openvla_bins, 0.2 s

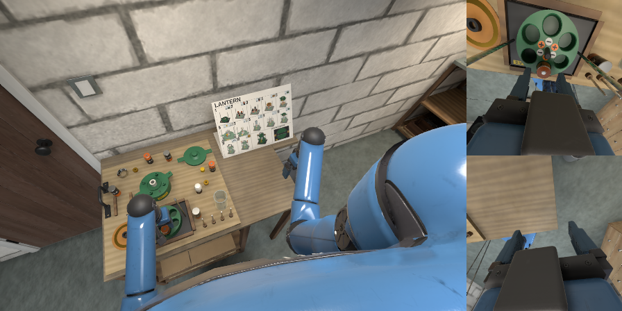R 267 66 876, 0 56 83, 93 -30 20, 94. L -270 275 791, 0 56 83, 94 -29 20, 53. Base. Camera 925, 0 -56 -83

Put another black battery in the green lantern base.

128 128 128 128 128 128 255 121 111 130 131 127 129 144 128 128 128
